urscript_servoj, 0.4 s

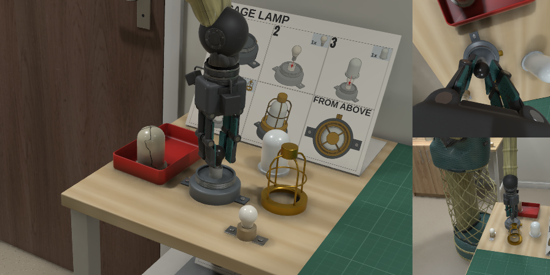R joints 127 -7 -21 115 -123 25 41, 641 -358 90, 0 0 -100, 98 -22 0, 29. Torso joints 717. Camera -117 -1219 678, 58 69 -44, 78 -63 5
servoj([2.2098, -0.1202, -0.3750, 2.0000, -2.1530, 0.4430, 0.7146])
rq_move(189)
set_torso([0.717])

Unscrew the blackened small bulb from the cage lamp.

servoj([2.2548, 0.0040, -0.2809, 2.0034, -2.4407, 0.3405, 0.1379])
rq_move(196)
